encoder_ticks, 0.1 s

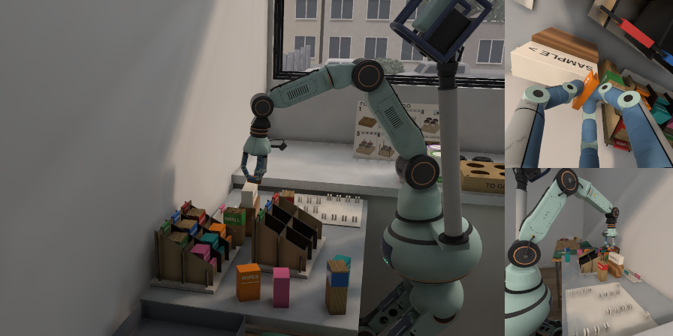R joints -6 18 86 -2 62 -68, 522 50 213, 8 -1 -100, 25 97 1, 3, tips 0 -15 146, 4 5 145, -7 5 144. Torso joints 252. Base. Camera 451 1712 750, 4 -96 -29, -100 -5 1
1980,2250,3030,2024,2757,1269,3,0,-15,146,4,5,145,-7,5,144,252,0,0,2048

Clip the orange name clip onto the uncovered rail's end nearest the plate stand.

1953,2190,3126,2023,2738,1103,17,0,7,133,-20,-12,123,15,-8,126,252,0,0,2048
